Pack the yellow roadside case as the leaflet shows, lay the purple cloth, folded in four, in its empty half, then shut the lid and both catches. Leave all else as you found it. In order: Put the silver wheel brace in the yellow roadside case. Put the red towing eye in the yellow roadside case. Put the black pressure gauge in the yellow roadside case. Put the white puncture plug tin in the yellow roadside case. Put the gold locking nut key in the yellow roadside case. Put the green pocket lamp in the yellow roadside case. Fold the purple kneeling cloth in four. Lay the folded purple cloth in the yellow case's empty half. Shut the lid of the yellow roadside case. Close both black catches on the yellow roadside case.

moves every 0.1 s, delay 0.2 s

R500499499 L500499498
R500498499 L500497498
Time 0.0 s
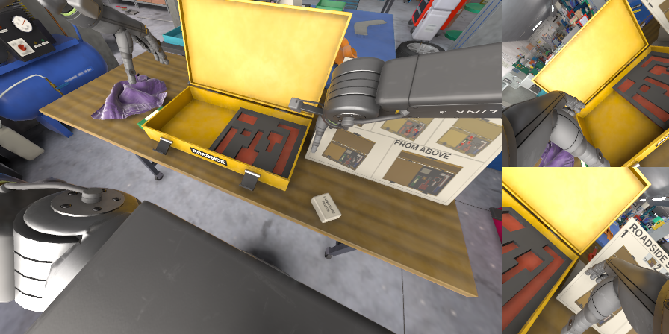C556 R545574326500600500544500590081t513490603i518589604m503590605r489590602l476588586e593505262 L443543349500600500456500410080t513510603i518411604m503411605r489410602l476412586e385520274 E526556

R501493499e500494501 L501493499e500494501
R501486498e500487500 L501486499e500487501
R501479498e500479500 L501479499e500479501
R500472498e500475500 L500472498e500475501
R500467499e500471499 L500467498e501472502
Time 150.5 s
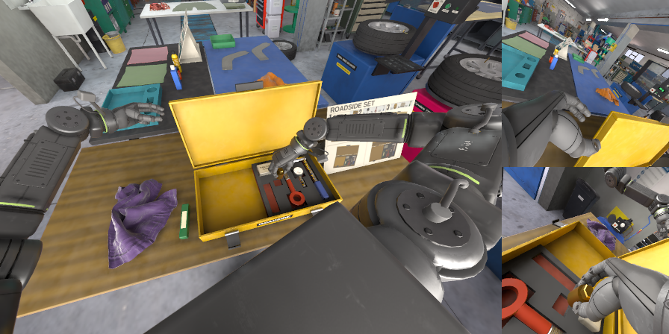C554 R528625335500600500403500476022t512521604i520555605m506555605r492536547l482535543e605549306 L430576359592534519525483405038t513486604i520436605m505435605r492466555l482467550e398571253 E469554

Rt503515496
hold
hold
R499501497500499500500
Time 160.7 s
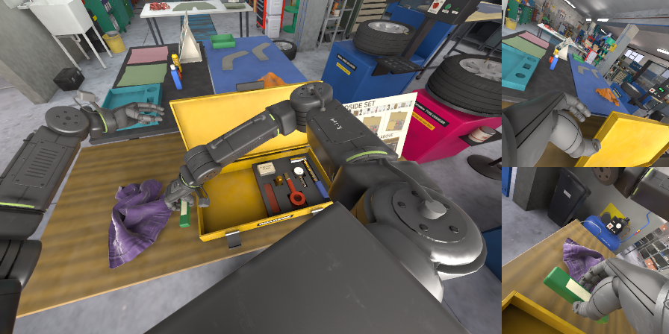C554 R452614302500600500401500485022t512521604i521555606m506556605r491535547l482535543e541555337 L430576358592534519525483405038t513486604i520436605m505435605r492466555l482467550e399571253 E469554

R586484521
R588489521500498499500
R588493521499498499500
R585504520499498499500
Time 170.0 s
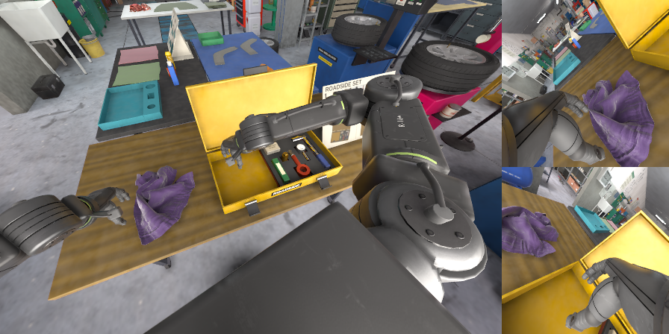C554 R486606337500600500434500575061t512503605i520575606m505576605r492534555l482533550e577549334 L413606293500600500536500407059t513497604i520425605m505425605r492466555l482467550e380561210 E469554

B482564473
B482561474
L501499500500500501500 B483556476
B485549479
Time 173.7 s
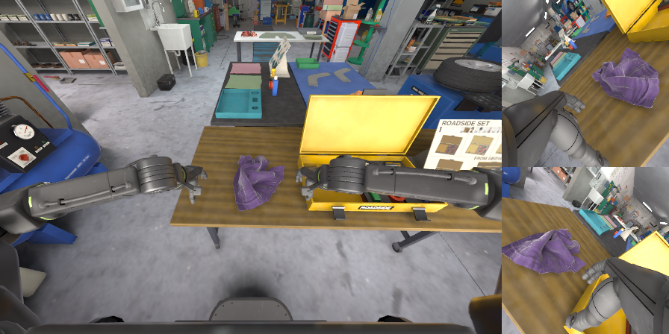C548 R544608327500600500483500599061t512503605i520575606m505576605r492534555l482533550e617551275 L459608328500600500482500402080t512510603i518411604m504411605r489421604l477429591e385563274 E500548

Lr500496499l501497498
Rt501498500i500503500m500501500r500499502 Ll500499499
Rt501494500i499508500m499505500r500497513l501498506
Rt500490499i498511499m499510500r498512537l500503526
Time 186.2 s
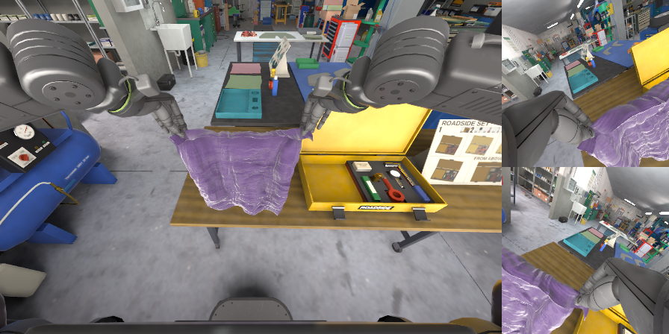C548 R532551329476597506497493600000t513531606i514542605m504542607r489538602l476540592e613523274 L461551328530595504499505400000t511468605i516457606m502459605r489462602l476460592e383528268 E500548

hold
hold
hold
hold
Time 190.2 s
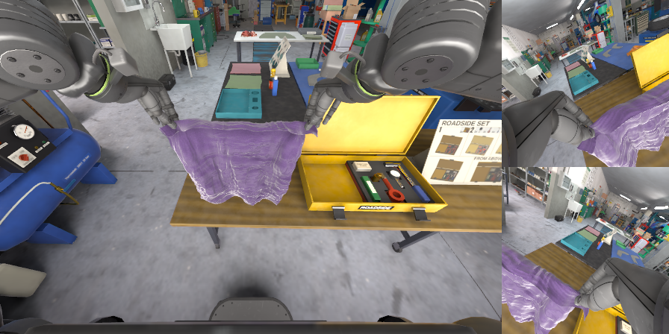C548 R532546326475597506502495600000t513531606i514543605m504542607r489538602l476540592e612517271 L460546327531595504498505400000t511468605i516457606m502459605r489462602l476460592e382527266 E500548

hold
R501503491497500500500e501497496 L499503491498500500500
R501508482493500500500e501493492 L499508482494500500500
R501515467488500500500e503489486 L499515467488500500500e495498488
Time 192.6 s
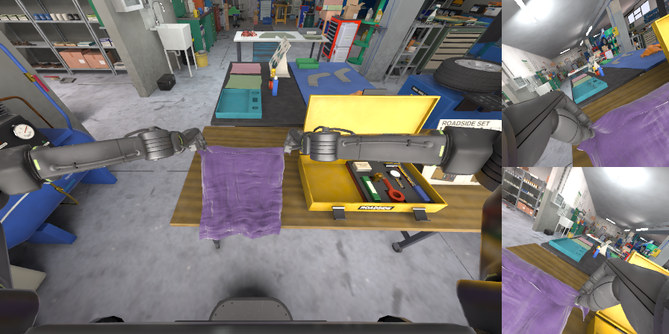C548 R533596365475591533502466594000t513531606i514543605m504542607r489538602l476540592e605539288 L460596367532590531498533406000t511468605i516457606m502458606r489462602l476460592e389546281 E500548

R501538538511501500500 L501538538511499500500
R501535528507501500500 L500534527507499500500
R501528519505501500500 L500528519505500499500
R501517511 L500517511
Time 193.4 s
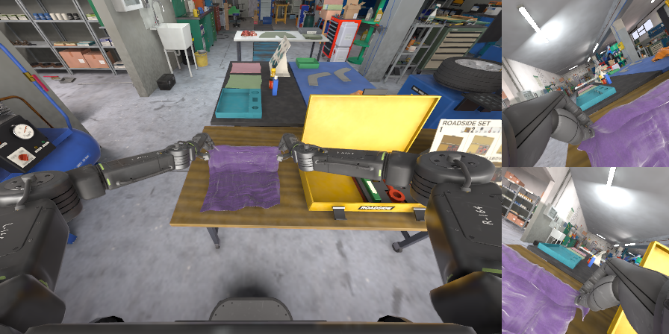C548 R533614385475584548502450587000t513531606i514543605m504542607r489538602l476540592e595559296 L460614387532583546498550413000t511468605i516457606m502458605r489462602l476460592e400566290 E500548

hold
hold
hold
R500498500 L500498500
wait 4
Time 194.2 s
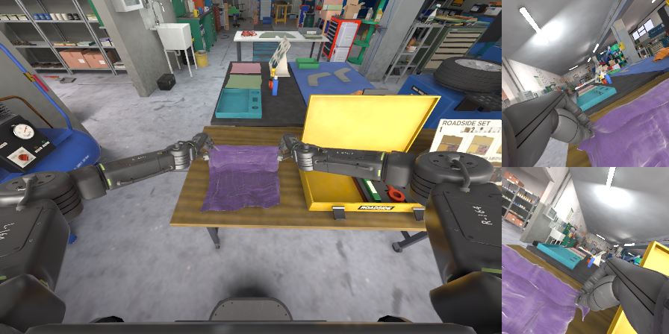C548 R533614386475584549502450587000t513531606i514543605m504542607r489538602l476540592e594559296 L460614387532582547498550413000t511468605i516457606m502458605r489462602l476460592e401566290 E500548

R500495493501499500500e502497499 L500493492501499500500
R500490486e508492496 L499487483
R499483474502498500500e515491491 L498478471502498500500
R498480464503498500500e520491487 L498473461503498500500
R497489457503497500500e520499485 L498480453503498500500
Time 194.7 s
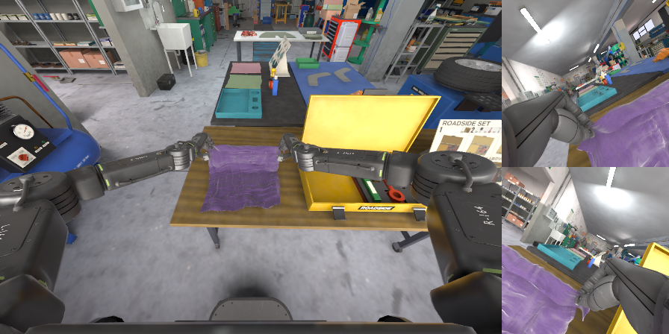C548 R533613384475583549501450586000t513531606i514543605m504542607r489538602l476540592e595559295 L460613385532582547499550414000t511468605i516457606m502458605r489462602l476460592e399566289 E500548

R497505454e518506485 L497495448502498500500
R497521455501498501500e514515486 L497514449501498500500
R497531458500498501500 L497529452
R497537459500498500500 L498538455500498500500e491518480
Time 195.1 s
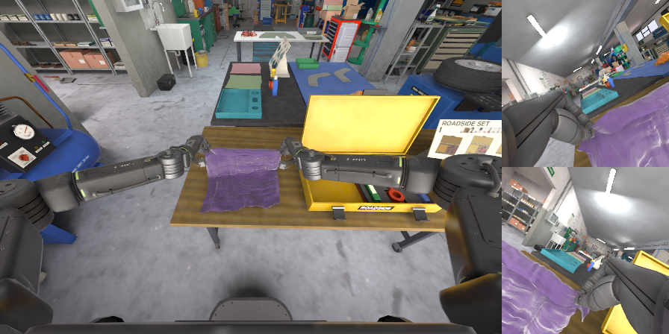C548 R532609372474582551499447585000t513531606i514543605m504542607r489538602l476540592e602557291 L459607372530581551501553415000t511468605i516457606m502458605r489462602l476460592e391564282 E500548

R498538460500498500500 L498542455e493519481
R497539459500498500500 L498542455e495519482
R497538460 L498542455500499500500e496520481
R498538460500498500500 L498542455500498500500e497520482
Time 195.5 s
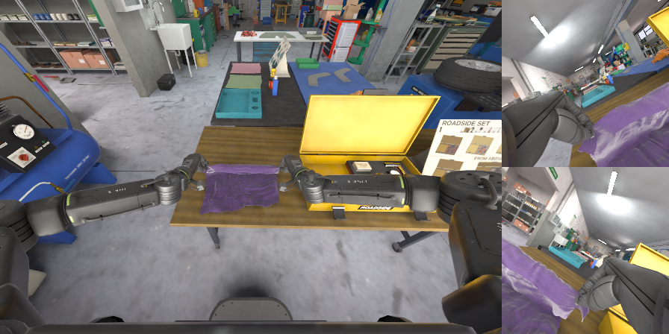C548 R531620359473582551498447585000t513531606i514543605m504542607r489538602l476540592e605564287 L458617357529581551503553415000t511468605i516457606m502458605r489462602l476460592e387569274 E500548

R498538460 L498543455e499520483
R498538460500498500500 L498543456
R497536462 L498541457500499500500
R498529467 L498534463
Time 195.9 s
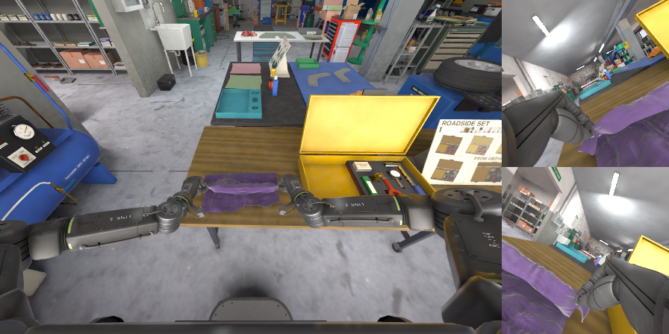C548 R530633346472582550496447585000t513531606i514543605m504542607r489538602l476540592e606572283 L457631343528581552504553415000t511468605i516457606m502458606r489462602l476460592e386576268 E500548

R498521474500499500500 L499525470500499500500
R499512484 L499514481
R500506492
hold
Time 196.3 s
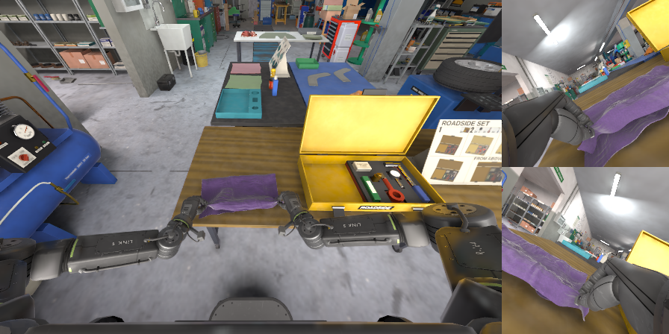C548 R529643335471582550495447584000t513531606i514543605m504542607r489538602l476540592e605579280 L456643331528581552505553416000t511468605i516457606m502458606r489462602l476460592e386581263 E500548

hold
hold
hold
Rt502519492i502489495m500495496r500503501l499502500 Lt503483494i501508497m501502498r500497501l499498500
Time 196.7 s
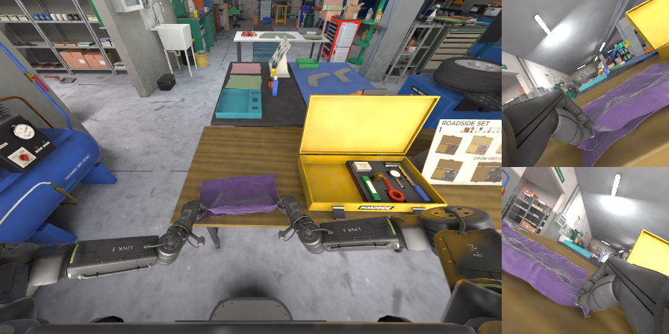C548 R529645334471582550494447584000t513531606i514543605m504542607r489538602l476540592e605580279 L456645329528581552505553415000t511468605i516457606m502458606r489462602l476460592e386582262 E500548

R500498499t500503498i503501500m499510501r499514502l497511502 Lt502499499i502494501m500490501r499488502l497490502
Rt500484499i502519501m499520499r498527502l498525501 L500498499t501518500i501481501m501480501r499476502l498475501
R500498499t500477499i502526500m499529500r499526500l501528500 Lt500525500i500475499m501478500r499471500l501472499
R500498499t500478499i502521499m500520498r501515498l503519498 L501497499t500523500i500479498r501481499l503480498
R501498499t500489500i501513499r502508498l502509498e500496503 L500497499t500512499m500489499r502490498l502490498
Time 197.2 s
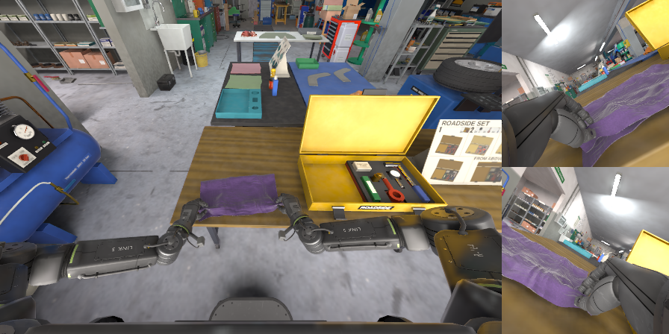C548 R529644334471582550494447584018t513524605i516553606m503556607r488558605l473558594e605580279 L456644329528581552505553415018t513475605i518445607m503444606r488444604l473443594e386582262 E500548

R506497495r501505499l502504499 L496497494t500508500l501496499
R512496490i500502500 L490497488t499507500
R518494484499499500500 L485495481499500501500r500499500l501499500
R521491483498498499500 L482491478498501502500
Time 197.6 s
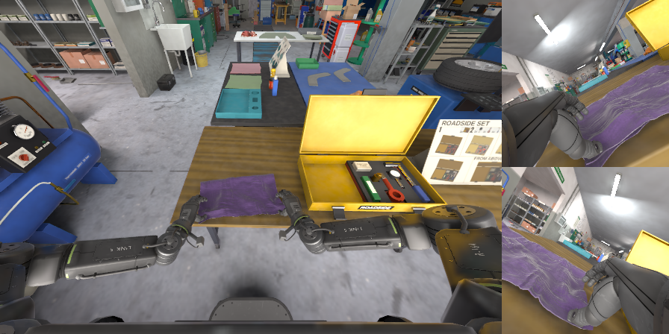C548 R530644333471582550494447584050t513508605i517571605m503571605r489570602l477573592e606579279 L456644328528581552505553415048t513490605i518429605m503430605r490430602l476428592e385582262 E500548

R519486489494495495500 L484485485493504505500t499503499
R514480498490491490500 L488479496488507509500t500499500
R504473510485487485500e509455510 L495472511482511514500t500498500e489463507
R496468518481482482500e499444523 L501467522477514518500
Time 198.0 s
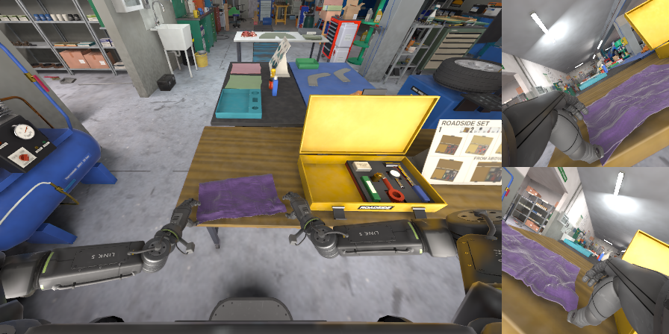C548 R536641329472584546490450586050t513508605i517571605m503571605r489571602l477573592e612575275 L450641323526584548502550413053t512495604i518429605m503430605r490429602l477427592e381577257 E500548

R489465524479479480500e488437533 L507464529475518520500t500498500
R485465524479476479500e479434537 L512464532475521520500t500499500
R478470519482473481500 L519470534481527519500
R471476514485469484500e464450535 L526478536487532517500
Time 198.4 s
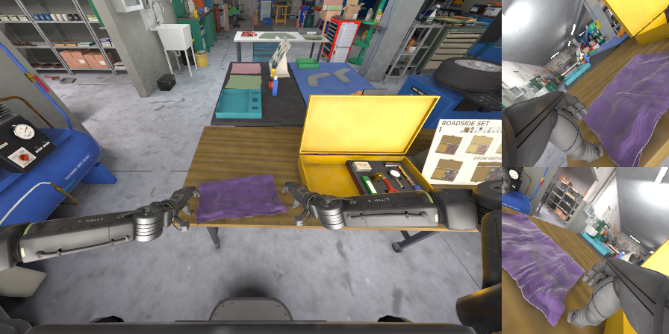C548 R536632334484596522465473590050t513508605i517571605m503571605r489571602l477573592e613560280 L450631329513596523480525405051t513493604i518429605m503430605r490429602l477427592e379565262 E500548

R464486507490466488500e463468531 L532488538495536513500
R458494501494463493500e462481528 L536497539500537510500
R454501495497461497500e456485529 L538502538503538508500e540481549
R453504493499461499500e451485528 L537505538505539507500e545481547
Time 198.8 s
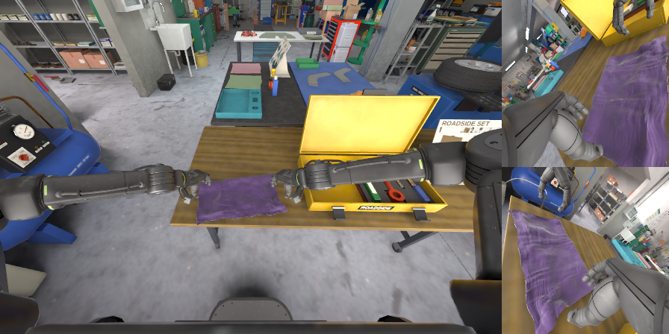C548 R527626338498600503433496574050t513508605i517571605m503571605r489571602l477573592e603543291 L458626340500600507445506417050t513492604i518429605m503430605r490429602l477427592e386554277 E500548

R454506493500463499500e457498524 L535504537506537506500e544492541
R456506494501465500500e470521517 L534504537506535505500e542507532
R458505493500467500500 L533504534506533504500
R461505491499468501500 L532504530505532504500
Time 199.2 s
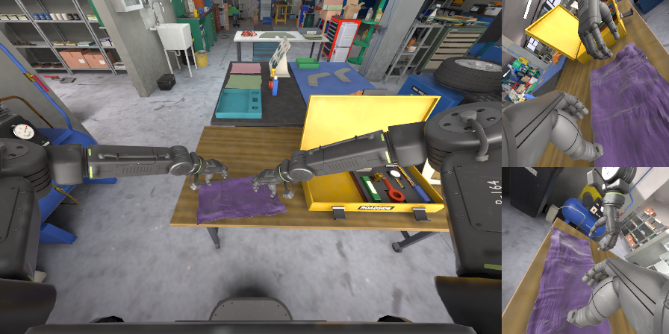C548 R512627336500600501408500539050t513508605i517571605m503571605r489571602l477573592e588538300 L469627353495599513415503447050t513492604i518429605m503430605r490429602l477427592e400548292 E500548

R469504492499473501500 L527503523504527503500
R476503494500479501500 L520503516503521502500
R485501495500487500500 L512502509502513501500
R492500497 L506500504
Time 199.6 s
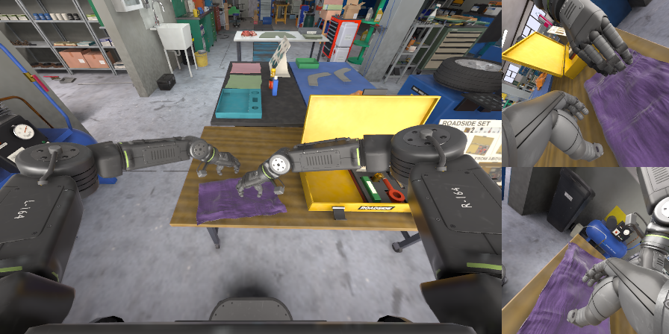C548 R500629334500600500400500507050t513508605i517571605m503571605r489571602l477573592e582550303 L479629363496598519402500478050t513492604i518429605m503430605r490429602l477427592e411556299 E500548

hold
L501499499
hold
hold
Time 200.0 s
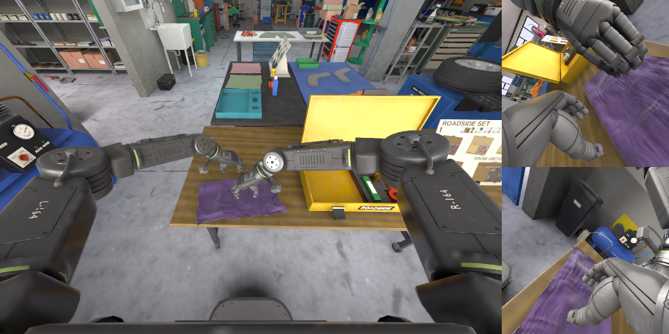C548 R497629334500600500400500498050t513508605i517571605m503571605r489571602l477573592e579554304 L481629365497598520401500486050t513492604i518429605m503430605r490429602l477427592e415560301 E500548

hold
hold
R501500498
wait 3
R498506496 L504506498
R494513494 L507513497
R489525490e486513503 L513525496
R486533487e483518503 L516533495
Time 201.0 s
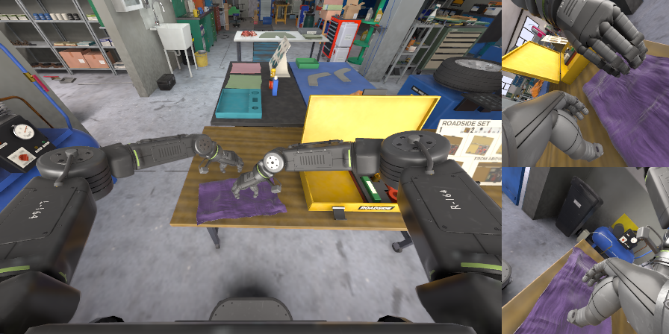C548 R497630333500600500400500498050t513508605i517571605m503571605r489571602l477573592e579554304 L481630365497598520401500486050t513492604i518429605m503430605r490429602l477427592e416560301 E500548

R486535487501499500500e483521502 L516536495
R490533489e485521501 L512533496
R494528493e490519499 L508528497
R497523495e491518499 L504522498
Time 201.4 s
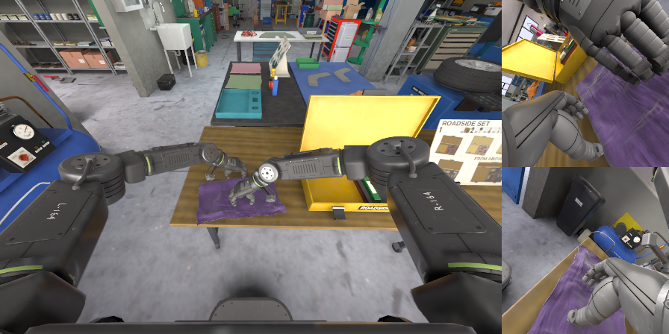C548 R493639330500600500400500498050t513508605i517571605m503571605r489571602l477573592e574559305 L486639364497598520401500486050t513492604i518429605m503430605r490429602l477427592e420566302 E500548

R499515498e496513498 L502514498
Re497509499
hold
Rt500502500i500497500m500497500r500497500l500498500 Lt500497500i500504501m500503500r500503500l500502500
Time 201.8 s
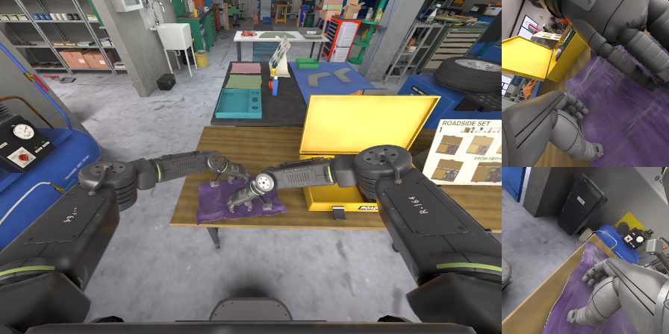C548 R491647329500600500400500498050t513508605i517571605m503571605r489571602l477573592e571564305 L487647364497598520401500486050t513492604i518429605m503430605r490429602l477427592e424571302 E500548

Rt500504500i500495500m500495500r500495500l500496500 Lt500495500i500506501m500505500r500505500l500505500
Rr500495500 Lt500495500m500505500r500505500
Rt500504500i500495500m500495500r500495500l500497500 Lt500495500m500505500r500505500l500504500
Rt500504500i500495500m500495500r500495500l500497500 L499502499t500496500i501505500m500505500r500505500l500504500
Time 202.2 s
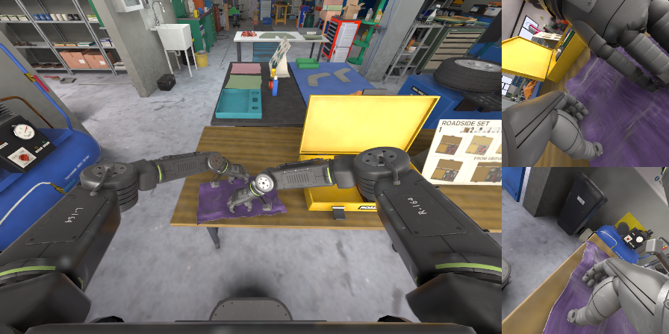C548 R491648329500600500400500498048t513509605i518569605m503569605r489568602l477571592e571565305 L488647364497598521401500486046t513490604i517430605m503432605r490432602l477430592e424572302 E500548

Rt500504500i500495500m500495500r500495500l500497500 Lt500496500m500505500r500505500l500504500
Rt500504500i500495500m500495500r500494500l500497500 Lt500496500m500505500r500505500l500504500
Rt500505500i500495500m500495500r500494500l500497500 Lt500496500i500505500m500505500r500505500l500504500
Ri500495500m500495500r500494500l500497500 Lt500496500i500505500m500505500r500505500l500504500
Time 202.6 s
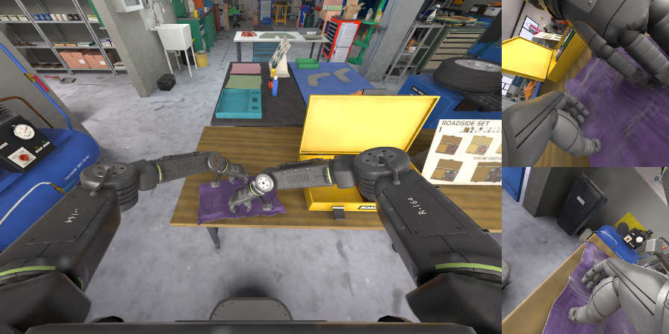C548 R491648329500600500400500498040t513512605i518566605m503563605r489562602l477567592e571565305 L488647364498598521401500486037t513485604i517433606m503438605r490438602l477435592e424572302 E500548

Rt500506500i500494500m500495500r500494500l500497500 Lt500496500i500505500m500505500r500505500l500505500
Rt500506500i500494500m500495500r500494500l500497500 Lt500496500i500506500m500505500r500505500l500505500
Rt500507500i500494500m500495500r500494500l500497500 Lt500496500m500505500r500505500l500505500
Rt500507500i500494500m500495500r500494500l500496500 Lt500496500i501506500m500505500r500505500l500505500
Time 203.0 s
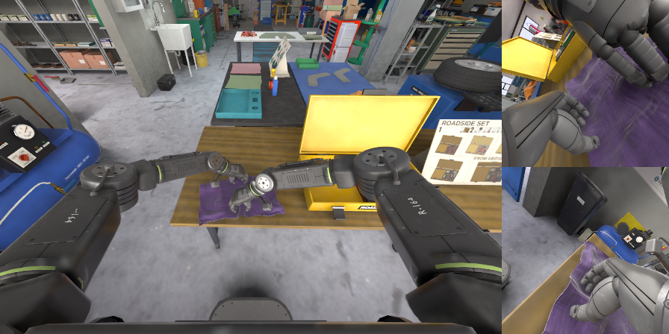C548 R491648329500600500400500498031t512516605i518562606m503557605r489555602l477563592e571565305 L488647364498598521401500486028t513481604i517435606m503445605r490444602l477440592e424572302 E500548

Rt500507500i500493500m500495500r500494500l500496500 Lt500495500i501506500m500506500r500505500l500505500
Rt500507500i500493500m500494500r500494499l500496500 Li501507500m500506500r500505500l500505500
Rt500508499i500493499m500494499r500493499l500495500 Lt500495500i500507500m500506500r500505500l500506500
Rt500508499i500493499m500494499r500494500l500494500 Lt500495500i500507500m500506500r500506500l500506500
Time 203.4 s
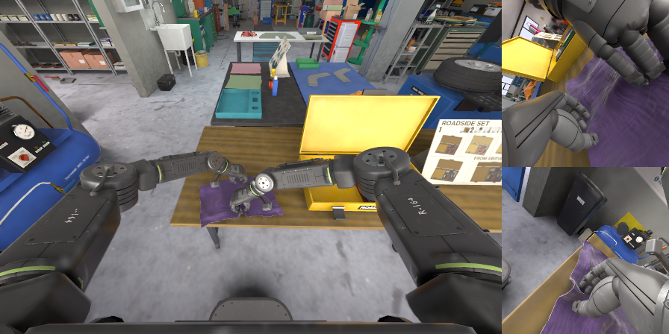C548 R491648329500600500400500498018t512523605i518555606m503552606r489548603l477558592e571565305 L488647364498598521401500486019t513476605i517438606m503451606r490450602l477447592e424572302 E500548

Rt500508499i500493500m500495500r500495500l500494500 Lt500495500i500508500m500506500r500506500l500506500
Rm500495500r500496500l500494500 Lt500494499i500509499m500506499r500506500l500506500
Rt500507500i500493500m500495500l500494500 Lt500494500i500503499l501506500
Rt500503499i500492498m500494499l501494499 Lt500494500r500503499
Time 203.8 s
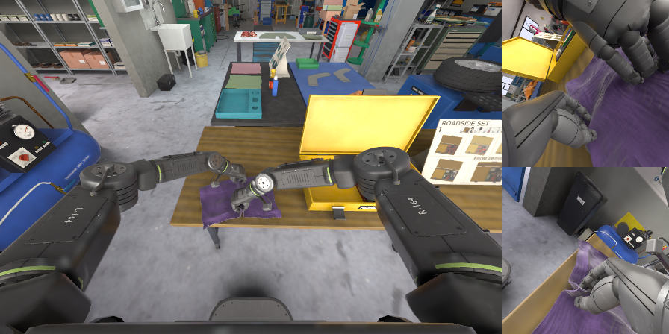C548 R491648329500600500400500498005t512529605i518549606m503545605r489541603l476552592e571565305 L488647364498598521401500486008t513471605i517443606m503458606r490457603l476454592e424572302 E500548

Ri500492498m500494499l501493499 Lt500493499
Rt501511497i499494498m500497498l501494500 Lt500491499
Rt502519495i499492497m501497498 Lt500492498i500503499m501503499r500498500l500498500
Rt503526491i498490496m501495497 Lt501485495i500508498m501505498l500499500
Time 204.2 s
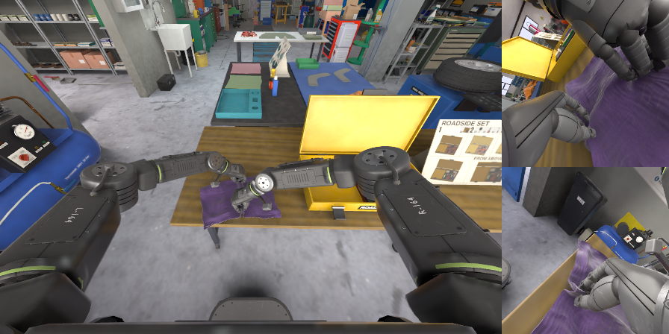C548 R491647329500600501400500498002t512528606i518544606m503542606r489539603l477544592e571565305 L488647364497598521401500486003t513469606i517445606m503460606r490462602l477460592e424572302 E500548

Rt503526490i499489496m501494497 Lt502479491i500511497m501507496r500499500
Lt502478491i500511497m501508496
hold
Rm500493497 Lt501486493
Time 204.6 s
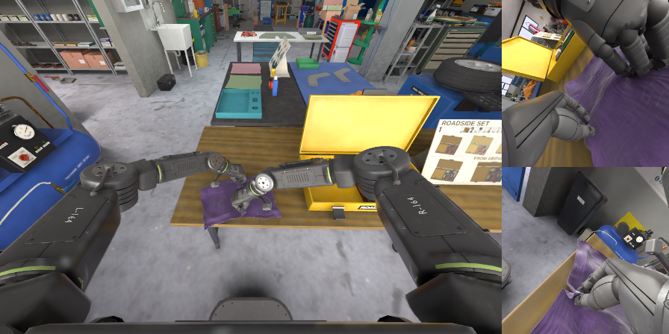C548 R491647329500600501400500498000t513530606i518543606m503542606r489539603l477540592e571565305 L488647364497598521401500486000t513464605i517447605m502459607r490460602l477459592e424572302 E500548

Lt500486493
hold
Rt502525491
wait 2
Rt502525490i497489495m501493496
